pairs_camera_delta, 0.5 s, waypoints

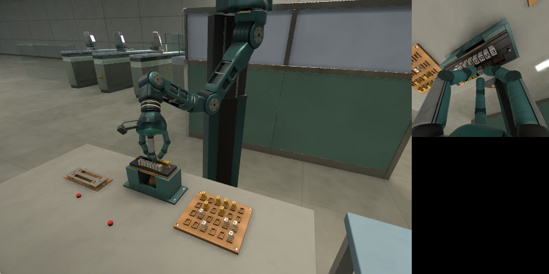R -173 65 691, -1 90 43, -9 -43 90, 17, tips 0 -17 152, 14 8 153, -14 8 153. Base. Camera 486, 2 -90 -43

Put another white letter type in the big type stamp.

position x=+0 y=-11 z=-5 grip=+2 thumb thumb_x=+0 thumb_y=-1 thumb_z=+0 index index_x=+1 index_y=+1 index_z=+0 middle middle_x=-1 middle_y=+1 middle_z=+0 | base forward=+0 left=+0 turn_left=+0.0
